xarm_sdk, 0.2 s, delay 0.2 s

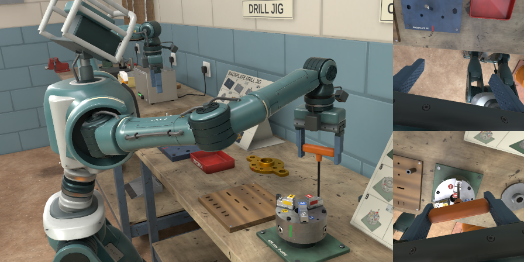R 552 -366 233, 1 1 -100, 57 -82 0, 83. L 269 318 312, 0 0 -100, 0 -100 0, 110. Base. Camera 48 -1234 628, 22 93 -31, 97 -25 -7
right.set_servo_cartesian([552.5, -365.8, 232.5, 179.9, -0.9, 34.9])
right.set_gripper_position(644)
left.set_servo_cartesian([269.3, 317.9, 311.7, 179.9, -0.1, 0.1])
left.set_gripper_position(850)
base.move(0.0, 0.0, 0.0)

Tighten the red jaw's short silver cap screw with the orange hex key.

right.set_servo_cartesian([552.5, -365.8, 236.6, 179.4, -0.4, 66.1])
right.set_gripper_position(567)
left.set_servo_cartesian([269.3, 318.0, 311.6, 179.9, -0.1, 0.1])
base.move(0.1, 0.1, 0.0)
